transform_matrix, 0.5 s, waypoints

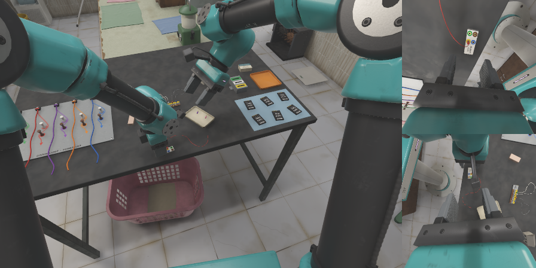R 542 -68 218, -22 59 -77, 87 47 11, 50. L 496 71 53, 1 0 -100, -95 -30 0, 51. Camera 46 -11 637, 63 -9 -77, -14 -99 0
right matrix: -0.433 0.874 -0.219 0.542 0.652 0.472 0.593 -0.068 0.622 0.114 -0.775 0.218; gripper: 0.050
left matrix: 0.304 -0.953 0.005 0.496 -0.953 -0.304 -0.004 0.071 0.005 -0.004 -1.000 0.053; gripper: 0.051

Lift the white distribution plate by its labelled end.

right matrix: -0.434 0.874 -0.219 0.542 0.652 0.472 0.593 -0.068 0.622 0.114 -0.775 0.218
left matrix: 0.333 -0.943 0.005 0.498 -0.943 -0.333 -0.008 0.072 0.010 -0.002 -1.000 0.030; gripper: 0.047
